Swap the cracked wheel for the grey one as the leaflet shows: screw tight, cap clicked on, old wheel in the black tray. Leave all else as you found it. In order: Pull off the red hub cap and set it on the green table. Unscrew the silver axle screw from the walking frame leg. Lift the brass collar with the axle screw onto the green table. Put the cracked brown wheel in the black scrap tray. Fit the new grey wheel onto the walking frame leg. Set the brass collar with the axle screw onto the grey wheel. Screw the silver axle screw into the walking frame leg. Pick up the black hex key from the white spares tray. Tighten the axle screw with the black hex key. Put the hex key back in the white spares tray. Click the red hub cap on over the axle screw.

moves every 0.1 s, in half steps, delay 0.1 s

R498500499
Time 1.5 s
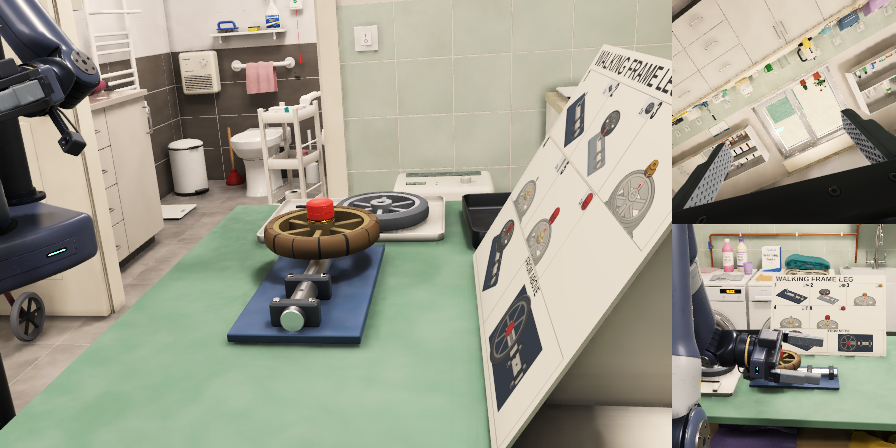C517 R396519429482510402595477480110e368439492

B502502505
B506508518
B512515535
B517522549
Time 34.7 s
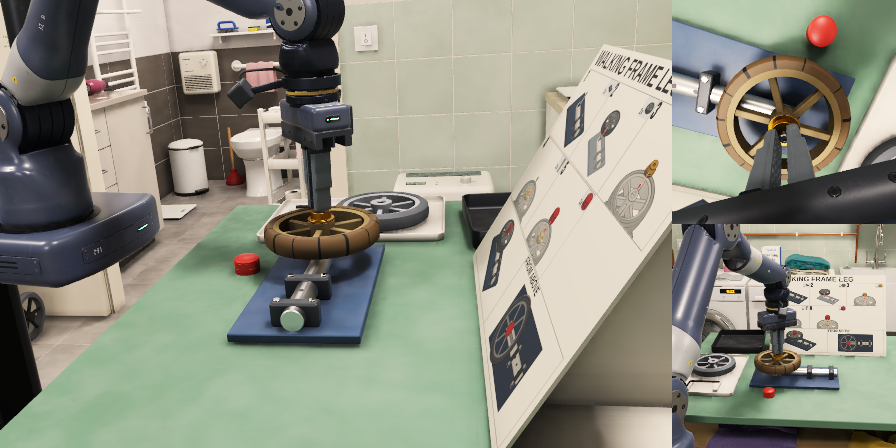C517 R495556445500600500442500581009e429458482

R499498501503392500500
R499498501503394500500
R499498501501394499500
R497498500501394499500
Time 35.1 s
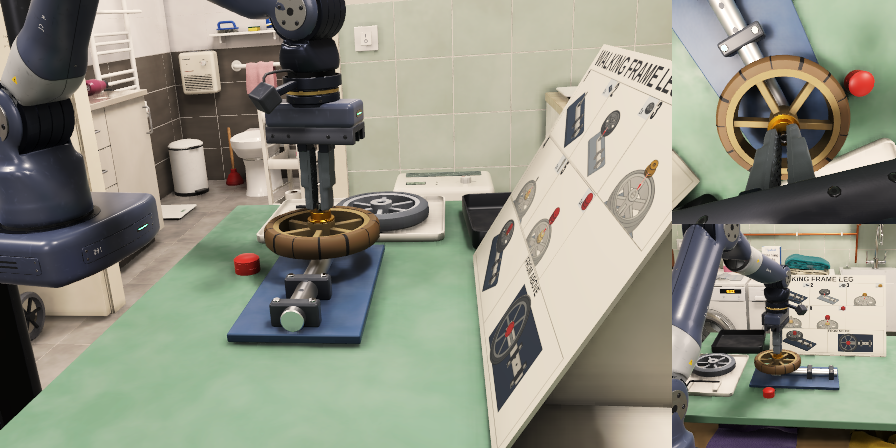C517 R495556445500600500401500514009e429458482

R497498500503394500500
R496498501503394500500
R496498501501392499500
R496498501501392499500
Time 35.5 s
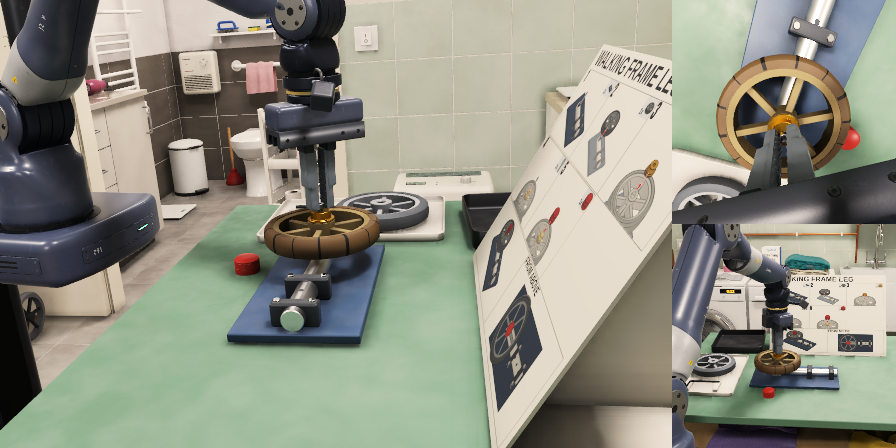C517 R495556445500600500421500439009e429458482

R496498501503392500500
R496498501503394500500
R496498501503394500500
R496498501501392499500
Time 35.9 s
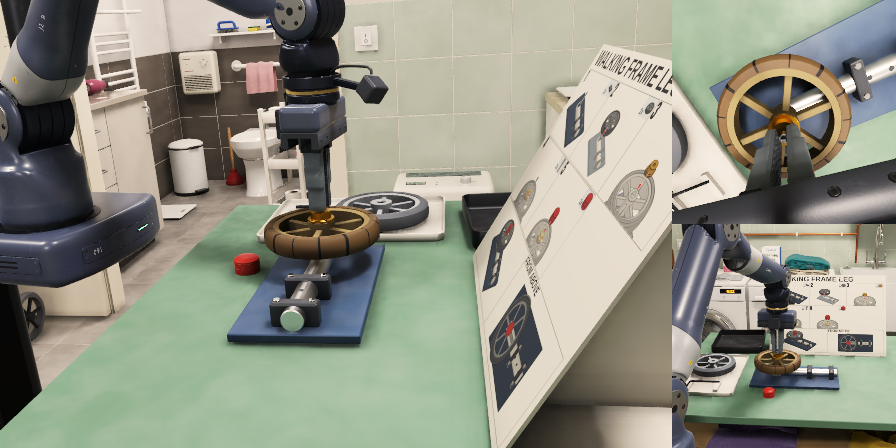C517 R495556445500600500490500400009e429458481

R497498500501394499500
R497498500501394499500
R497498500501394499500
R497498500501394499500
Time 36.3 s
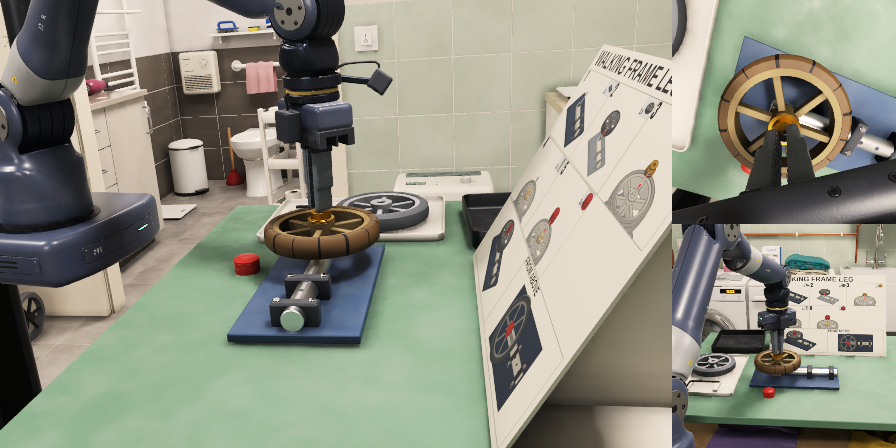C517 R495556445500600500565500424009e429458481

R497498500501394499500
R497498500501394499500
R497498500500394500500
R497498500500392500500
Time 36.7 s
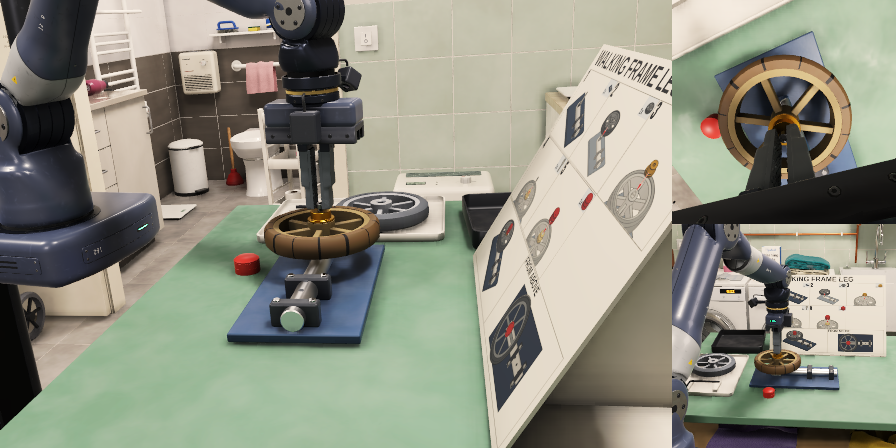C517 R495556445500600500600500494008e429458482

R497498500501394499500
R497498500501394499500
R497498500501400499500
R497498500501436499500
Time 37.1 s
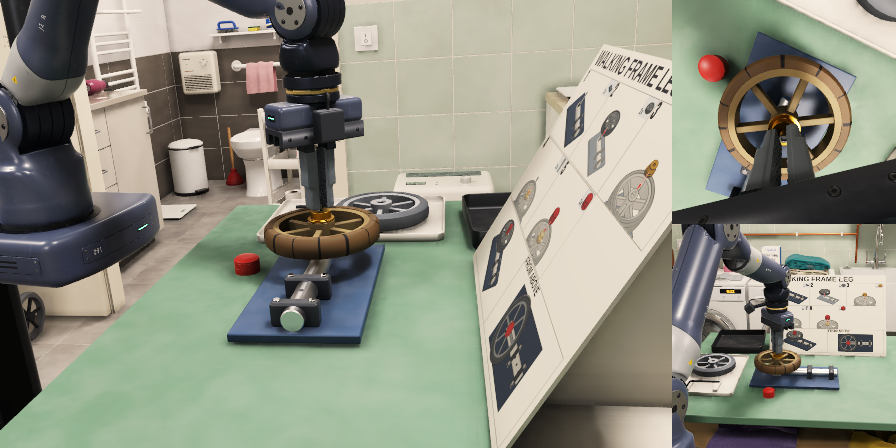C517 R495556445500600500575500566008e429458482

hold
hold
hold
R497498500500518500510
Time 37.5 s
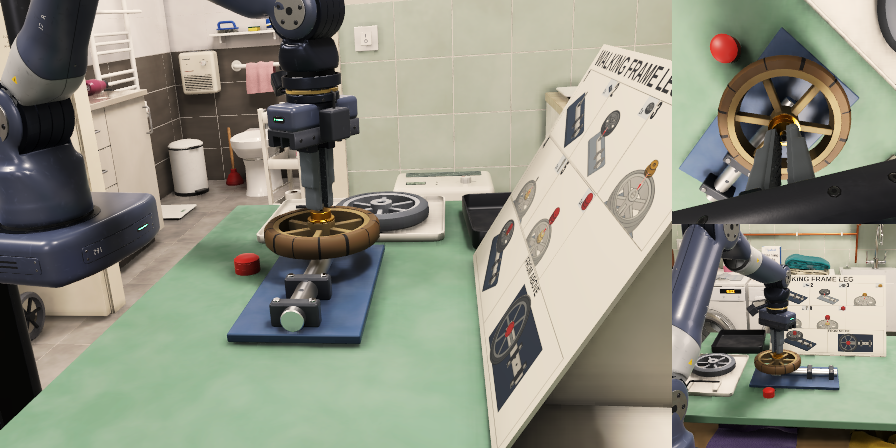C517 R495556445500600500568500573008e429458482

R497498500500540500508
R497498500499568501500
R499500501499592501500
R499500501499604501500
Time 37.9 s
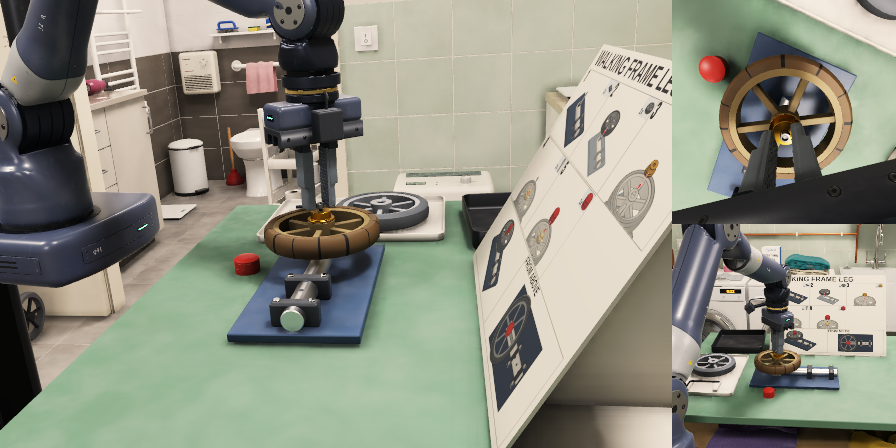C517 R495556445500600500594500533016e429458482

R497498500499606501500
R499498499499608501500
R500498500499606501500
R499500501499606501500
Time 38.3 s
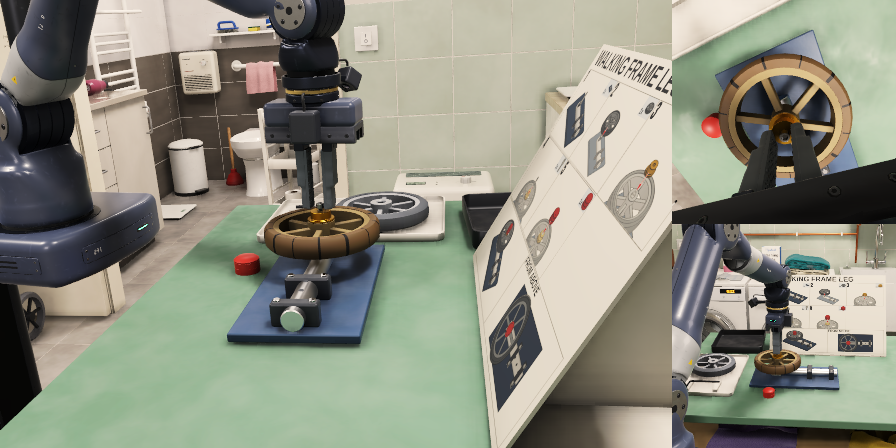C517 R495556445500600500589500455016e429458481

R499500501497606500500
R497498500497608500500
R497498500499608501500
R497498500499606501500
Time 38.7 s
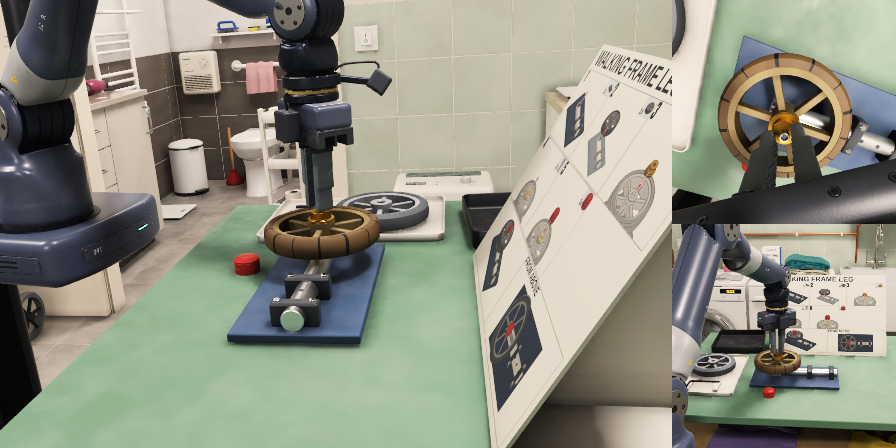C517 R495556445500600500529500404016e429458482

R500498500499606501500
R499498501499606501500
R497500500499606501500
R497500500499606501500
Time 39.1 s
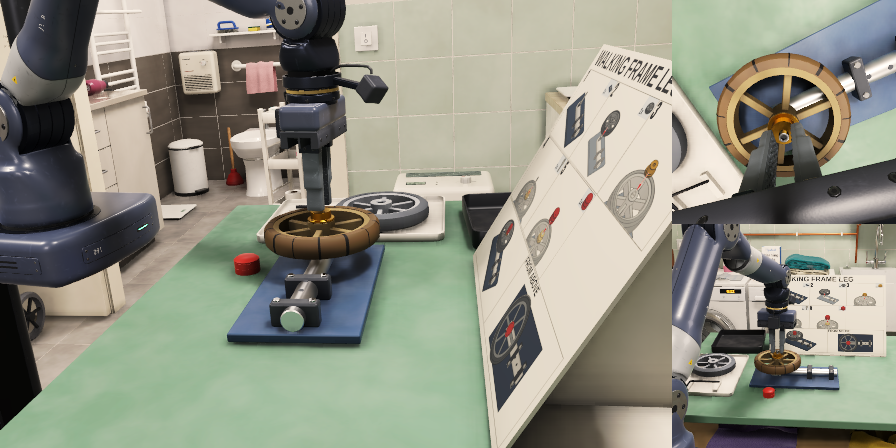C517 R495556445500600500451500413016e429458482

R499498499499606499500
R499498501497608500500
R499498501499608501500
R499500501499606501500
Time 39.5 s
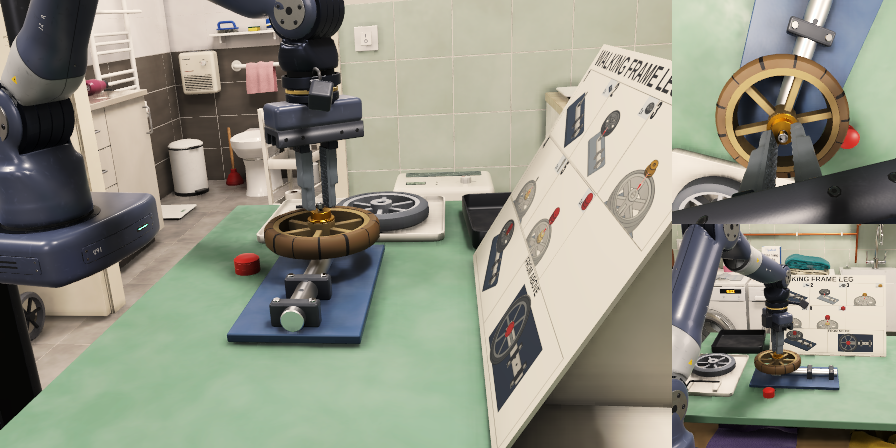C517 R495556445500600500403500475016e429458482

R497498500499606501500
R497498500499606501500
R499498499497606500500
R500500500497608500500
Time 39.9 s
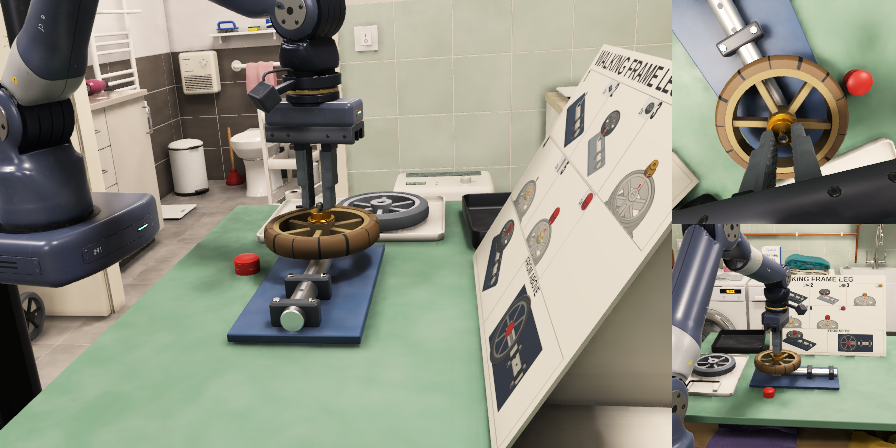C517 R495556445500600500415500552016e429458481

R499498501499606501500
R497498500499606501500
R497498500497606500500
R497498500497608500500
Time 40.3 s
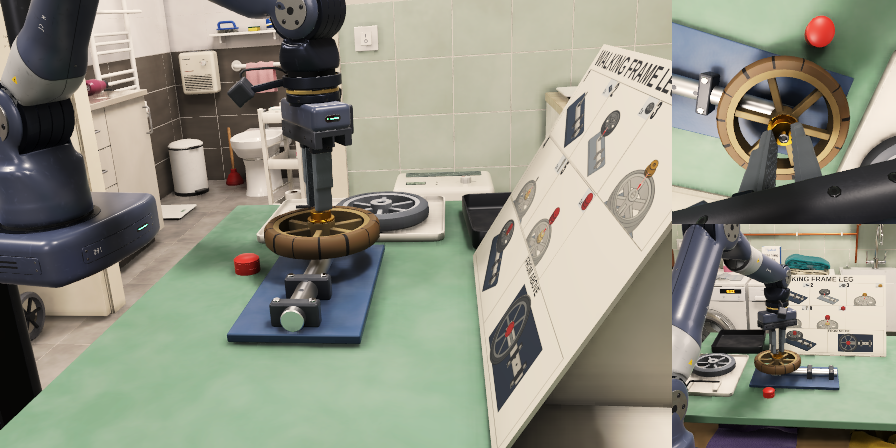C517 R495556445500600500479500598016e429458482

R499500501499596501483
R500500500500544500500
R500498500500484500500
R497498500501436499500
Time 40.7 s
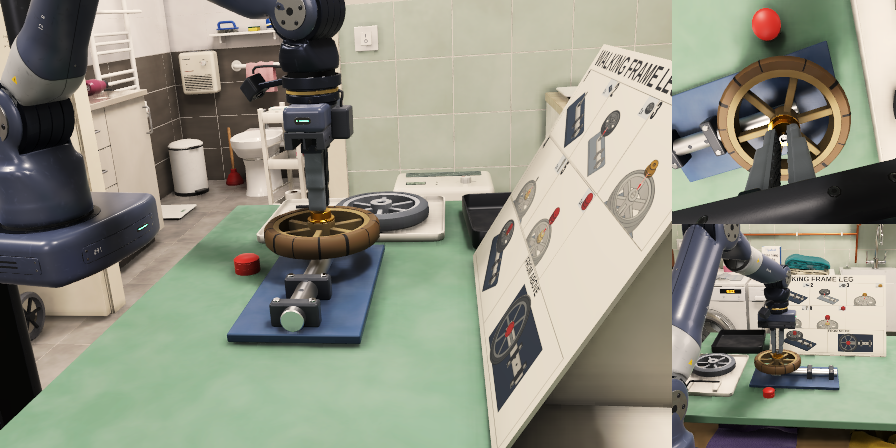C517 R495556445500600500512500599009e429458481

R497498500501406499500
R497498500501394499500
R499498501501394499500
R499498501503394497500
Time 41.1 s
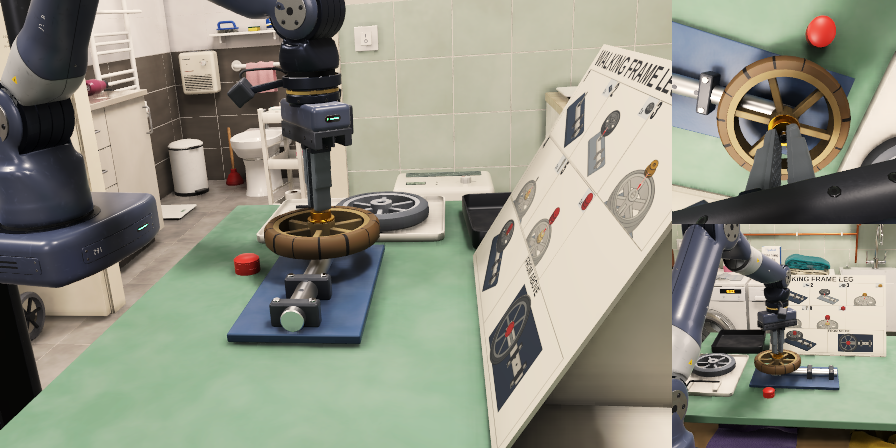C517 R495556445500600500441500581009e429458482

R499498501503394497500
R499498501501392499500
R499498501501394499500
R499498501503394500500
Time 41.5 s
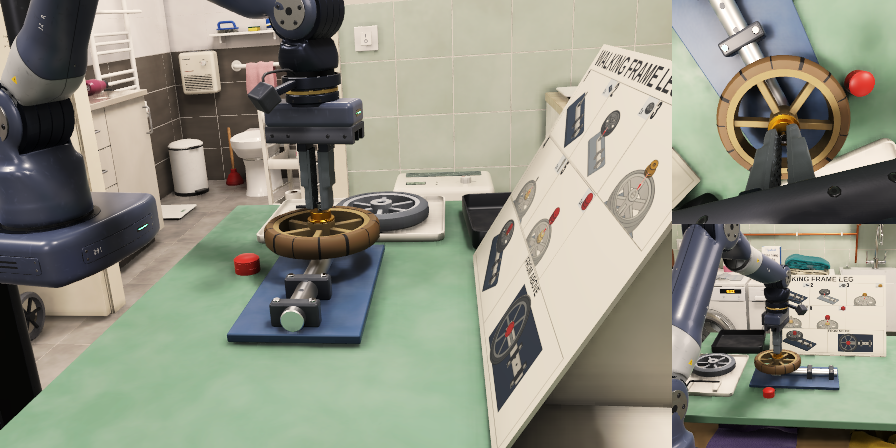C517 R495556445500600500401500514009e429458482

R497498503503394500500
R496498501501392499500
R496498501501392499500
R496498501503392500500
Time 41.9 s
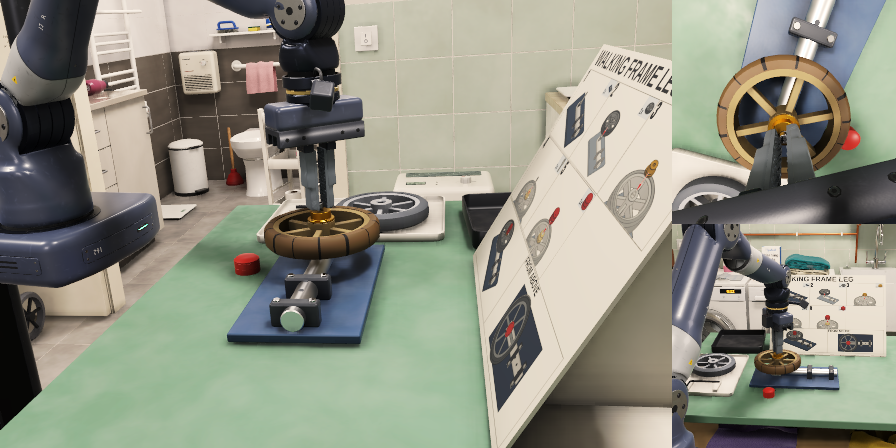C517 R495556445500600500422500438009e429458482

R496498501503394500500
R496498501501396499500
R496498501501394499500
R496498501503394500500
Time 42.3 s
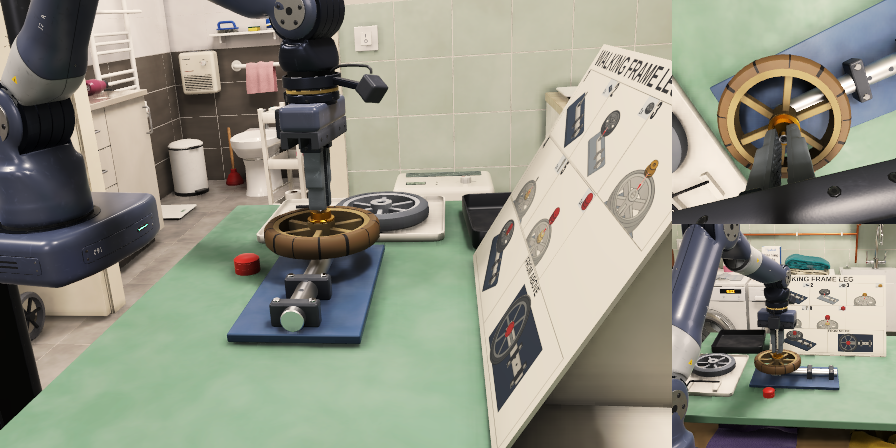C517 R495556445501600500490500401009e429458482

R496498501503394500500
R496498501501394499500
R496498501501394499500
R496498498500394500500
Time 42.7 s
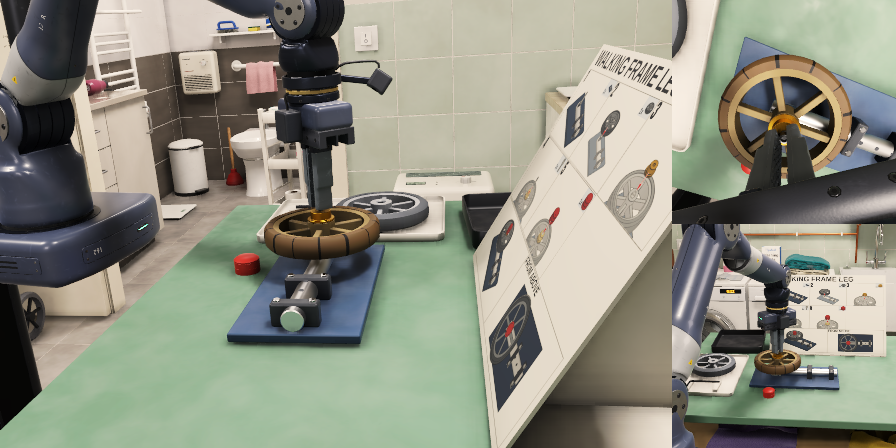C517 R495556445501600500565500424009e429458482

R496498498500394500500
R496498498501392499500
R497498500501392499500
R497498500501394499500
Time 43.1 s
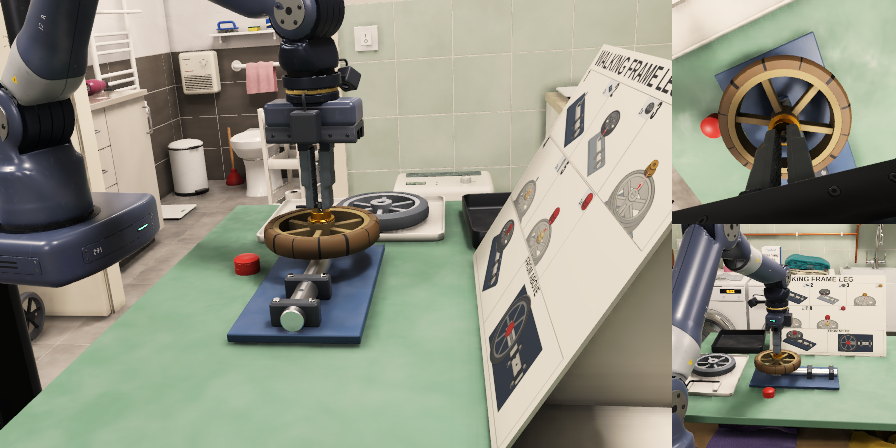C517 R495556446500600500600500494009e429458482

R497498500501394499500
R497498500501394499500
R497498500501402499500
R497498500500440500500
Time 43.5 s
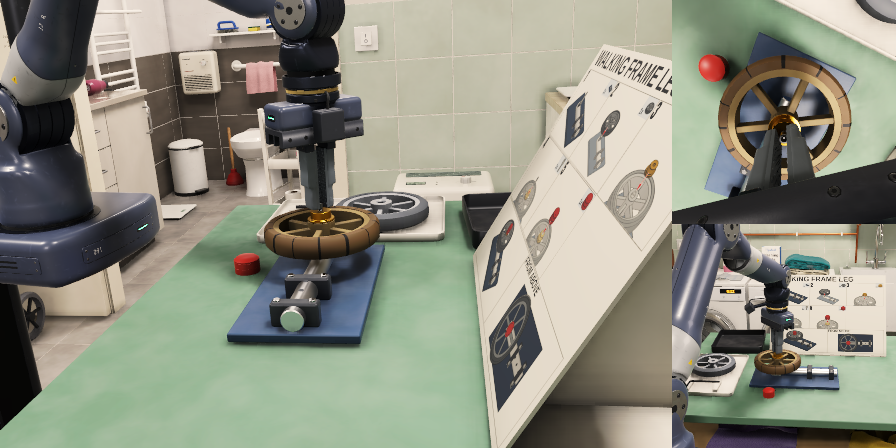C517 R495556445500600500575500566009e429458482

R497498500500478500500
hold
hold
R497498500500518500510
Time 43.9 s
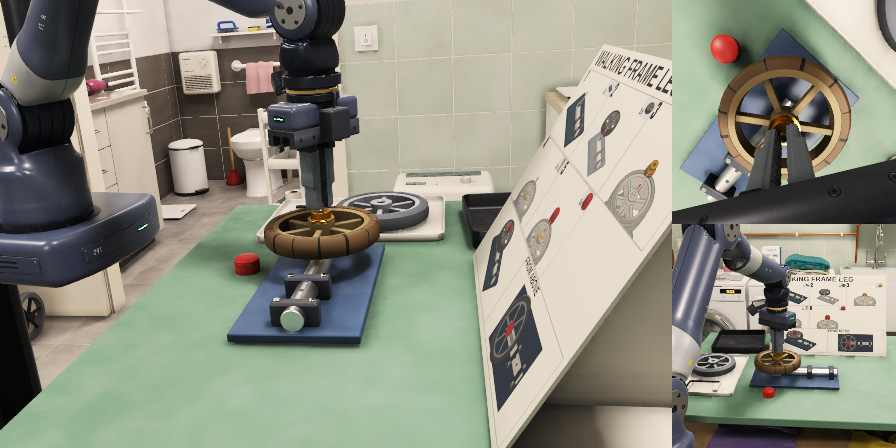C517 R495556445500600500568500573009e429458482

R497498500500540500508
R499498499499568501500
R499498499499594501500
R499500501497604500500
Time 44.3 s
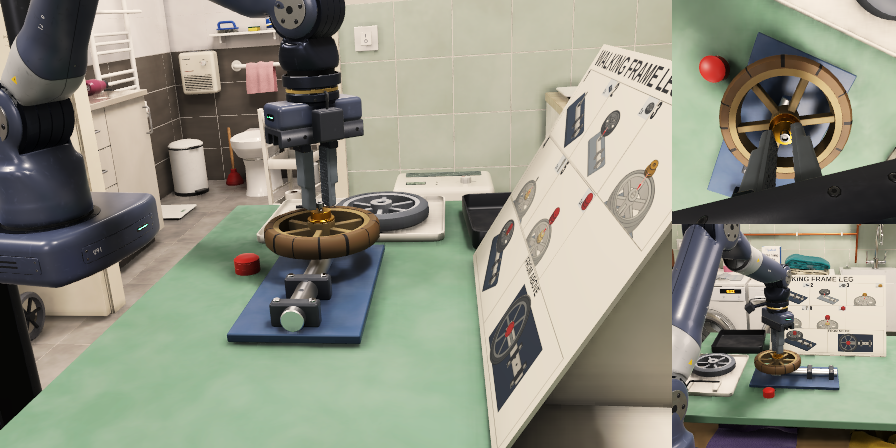C517 R495555445500600500594500533017e429458481

R499498501497606500500
R499498501499608501500
R497498500499606501500
R497500500499606501500
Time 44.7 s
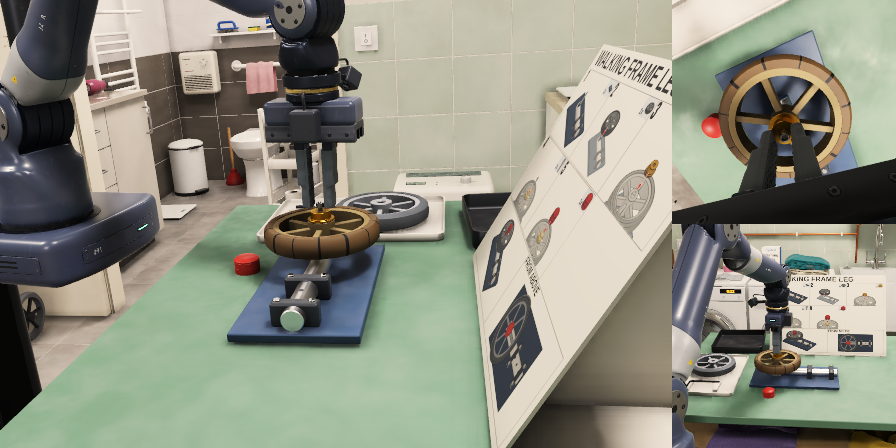C517 R495555445500600500589500455017e429458482

R499498501499608501500
R500498500499608501500
R499498499499606501500
R497500500499606501500
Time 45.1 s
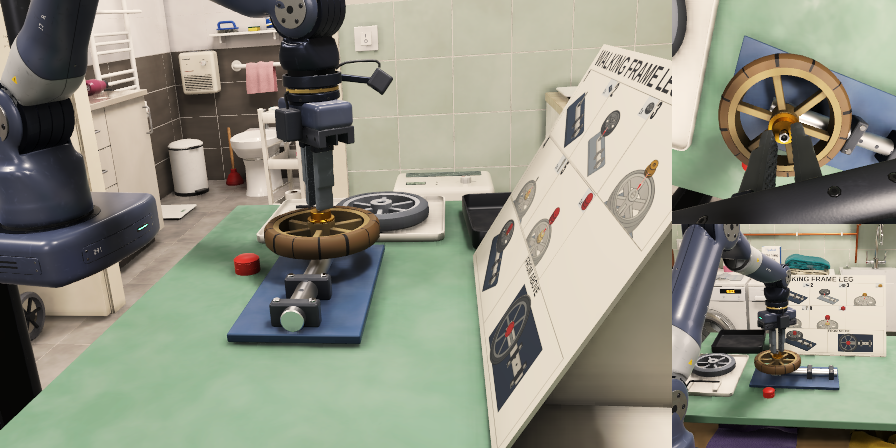C517 R495555445500600500529500404017e429458481

R497500500497606500500
R499498501497606500500
R499498501499608501500
R499498501499606501500
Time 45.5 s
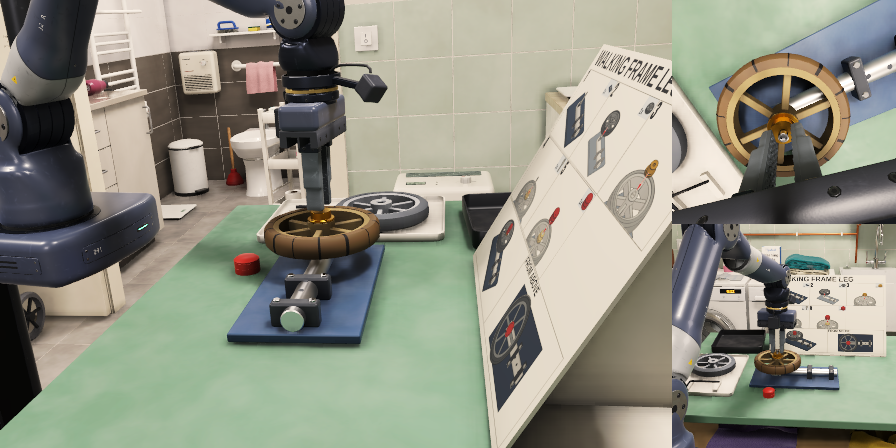C517 R495555445500600500451500413017e429458482

R497500500499606501500
R497498500499608499500
R499498499499606499500
R497498500499606501500
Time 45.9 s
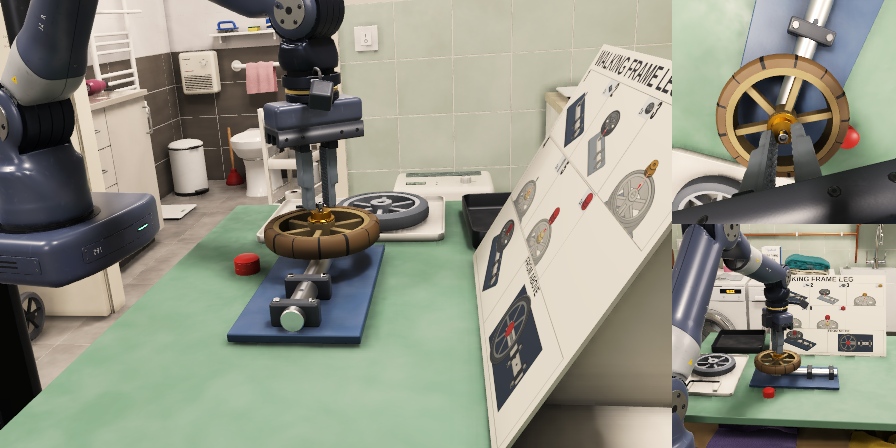C517 R495555445500600500403500474017e429458482

R499500501499606501500
R499498501499606501500
R497498500499608501500
R499498499499608501500
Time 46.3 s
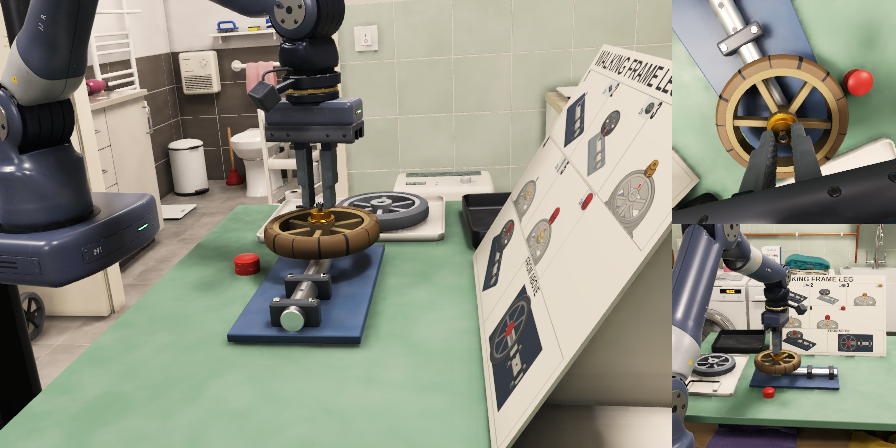C517 R495555445500600500415500552017e429458482

R500500500499606501500
R499500501497606500500
R497498500497606500500
R497498500499606501500
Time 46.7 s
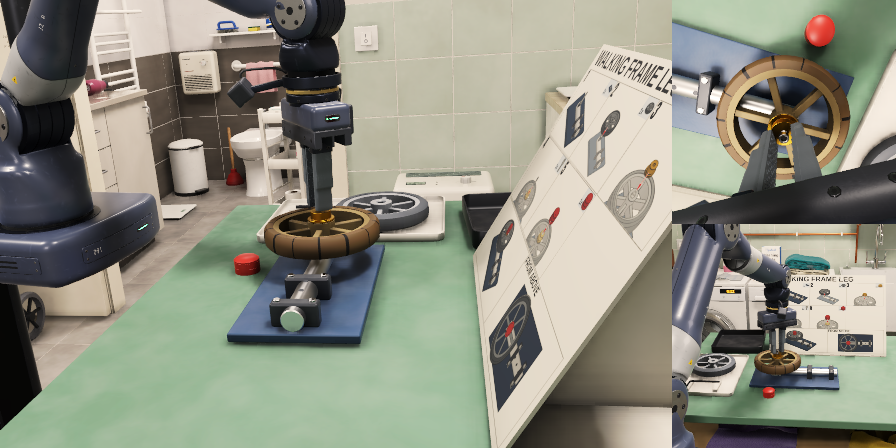C517 R495555445500600500479500598017e429458482

R499498501499596501483
R499498501500544500500
R497498500500484500500
R497498500501434499500
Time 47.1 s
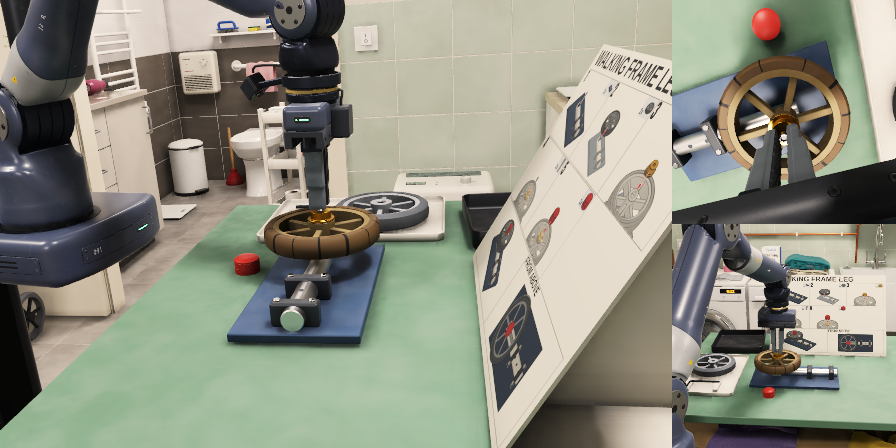C517 R495555445500600500512500599009e429458482

R497498500501404499500
R497498500501394499500
R499498501501392499500
R499498501501392499500
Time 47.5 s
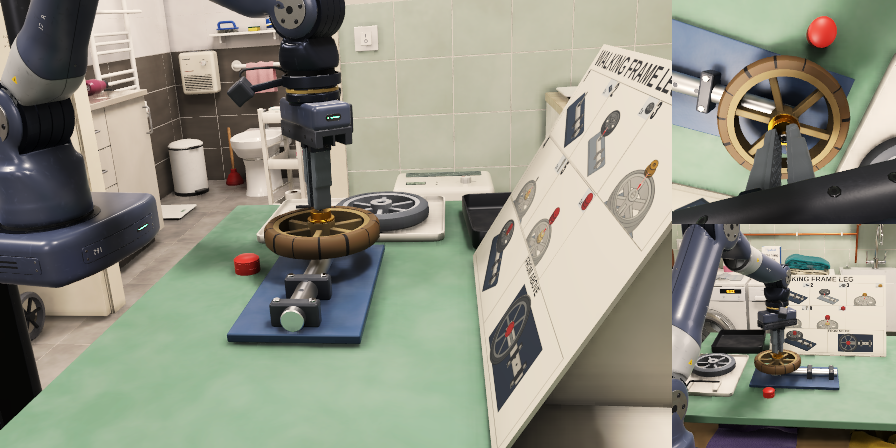C517 R495555445500600500440500580008e429458482

R499498501501390499500
R499498501504390499500
R499498501504392499500
R497498500501390499500
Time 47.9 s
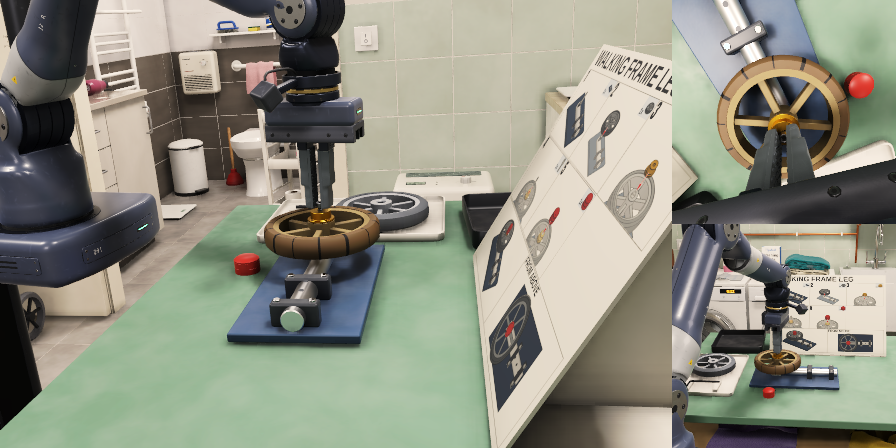C517 R495555445500600500401500511008e429458481

R497498500501390499500
R496498501501390499500
R496498501501392499500
R496498501503392500500
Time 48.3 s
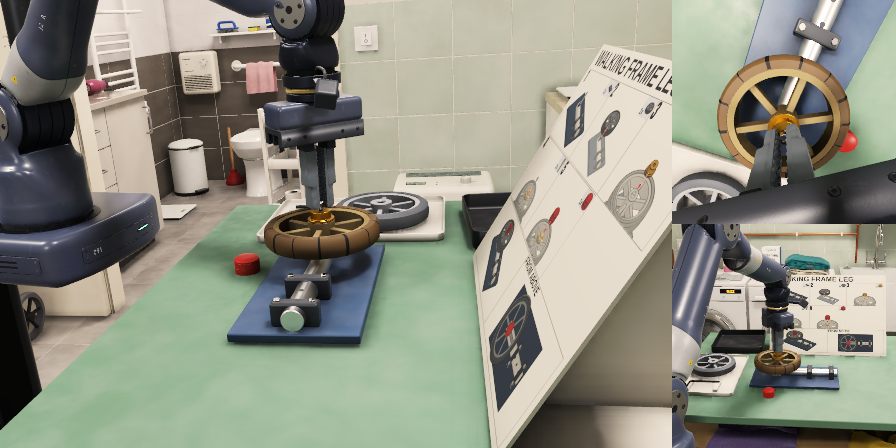C517 R495555445501600500425500434008e429458482

R496498501503390500500
R496498501501390499500
R496498501501390499500
R496498501500390500500
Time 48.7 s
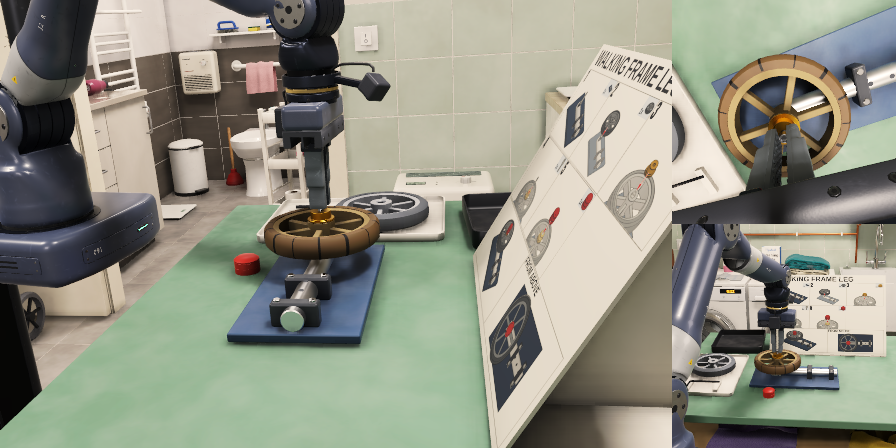C517 R495555445501600500497500400008e429458482

R497500500500392500500
R497500500503392500500
R497498500503398500500
R497496500501436499500
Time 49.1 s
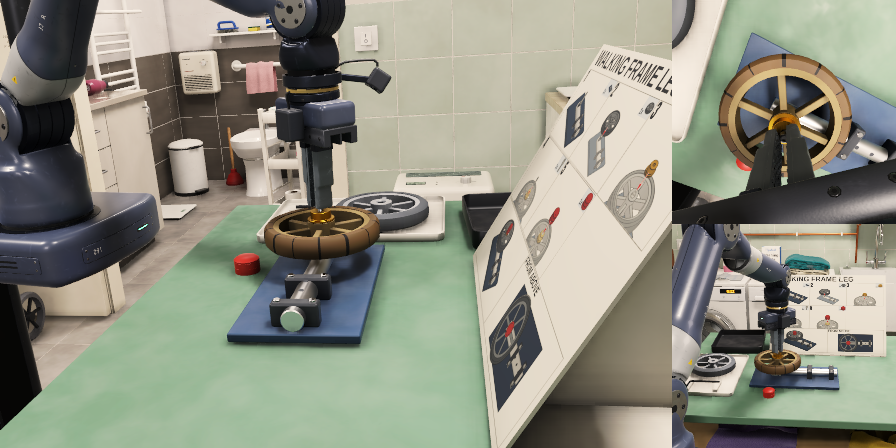C517 R495555445500600501570501429008e429458481

R497492500
hold
hold
hold
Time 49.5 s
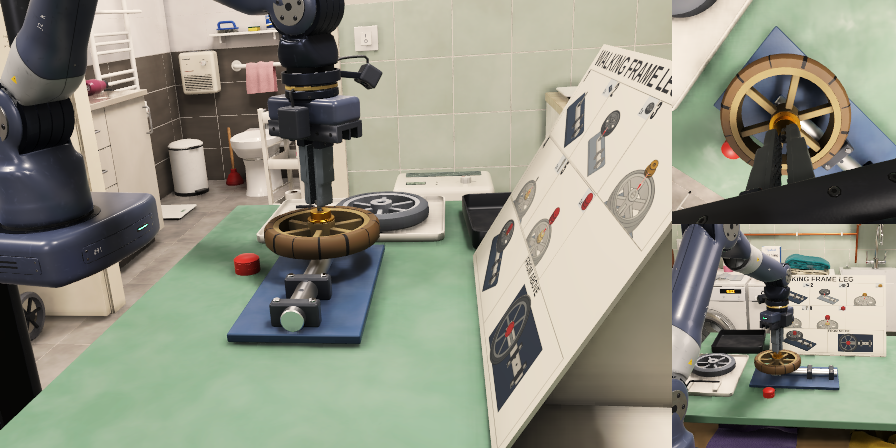C517 R495554445500600501577500436008e429458482

R499502499
R497504500
hold
R497500500500500500533
hold
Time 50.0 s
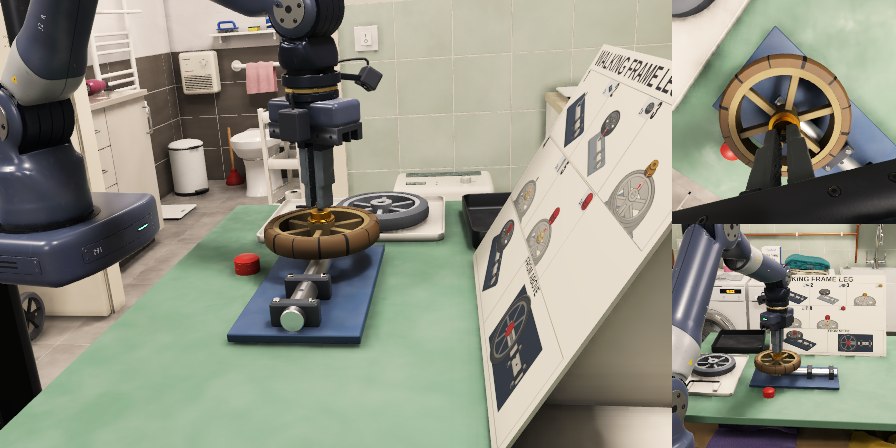C517 R495555445500600501576500436008e429458481

hold
hold
hold
hold
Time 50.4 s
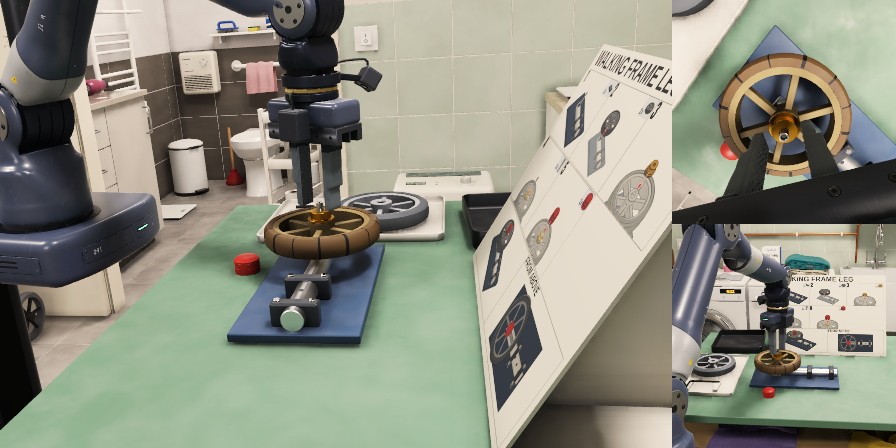C517 R495555445500600501576500436041e429458481

hold
hold
R499500501500510497500
R499500501500524494500
R499500501500536492500
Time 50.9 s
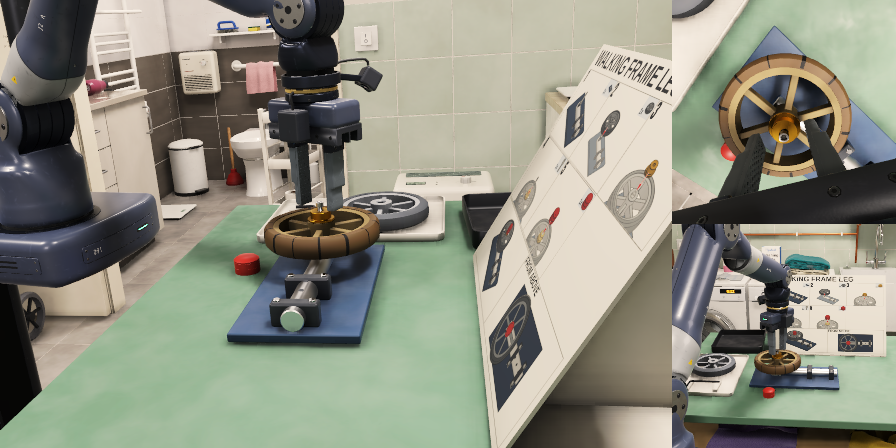C517 R495555445501600501573500431041e428457482

R501500501500546492500
R500500503502552490500
R499502501502552487500
R499502501500552489500
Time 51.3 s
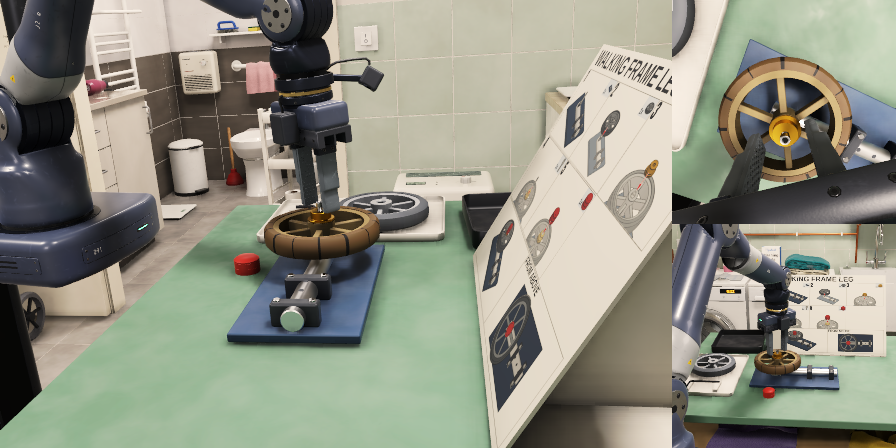C517 R495556446509600500545496411041e425455482

R499500501500554489500
R500500503500554489500
R499502501502554487500
R500502500502552487500
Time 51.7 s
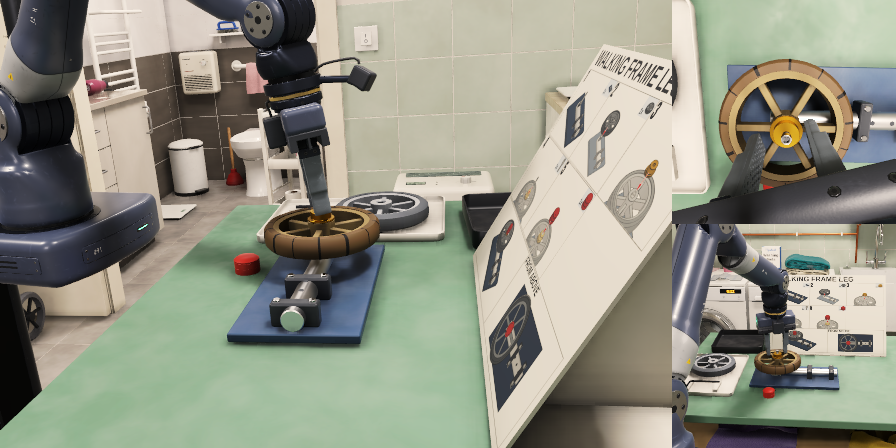C517 R495556446517598496505495400041e423453484

R499502499502552490500
R499502499502550490500
R497500500500546489500
R497498500500536492500
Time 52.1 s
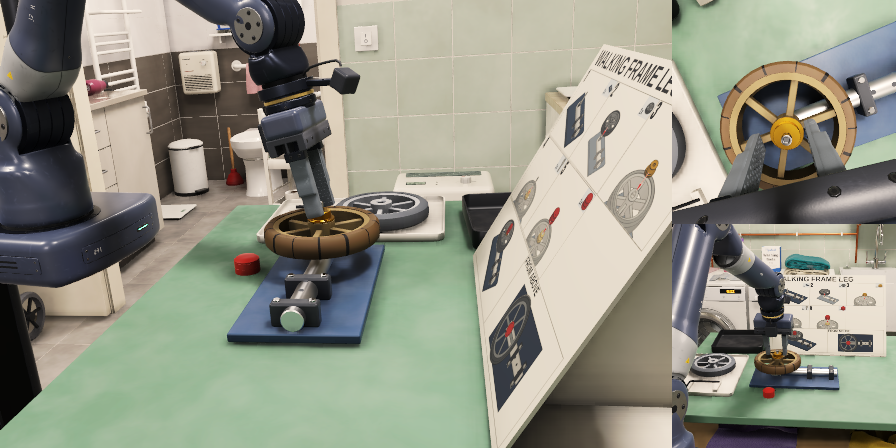C517 R495557446523597490466498406041e421451486

R497500500500524494500
R499500499500512497500
hold
hold
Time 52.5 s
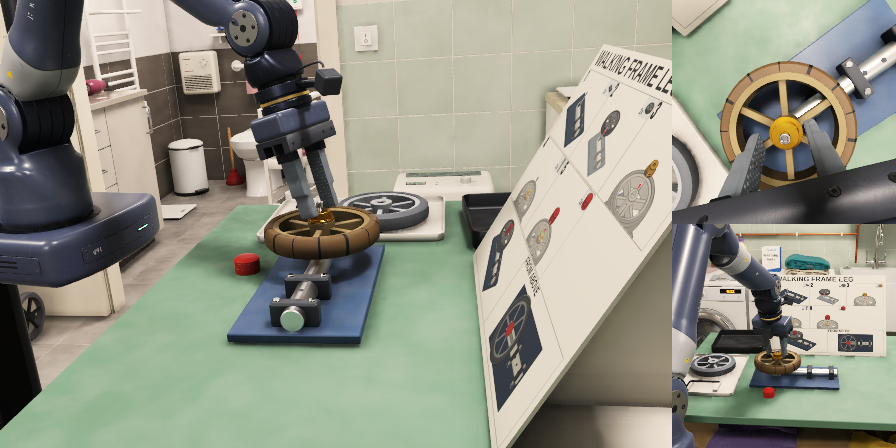C517 R495557446525596487452500412041e421451486

hold
R499500501500500500460
R499500501500500500460
R497500500500500500464
R499498499
